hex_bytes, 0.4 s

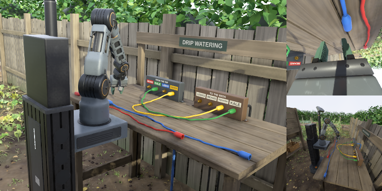R -146 404 1626, -16 91 38, -92 0 -39, 41. Base. Camera 484, 1 25 97, 100 -4 0

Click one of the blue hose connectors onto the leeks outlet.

8C89F08437227F75F090B800800800
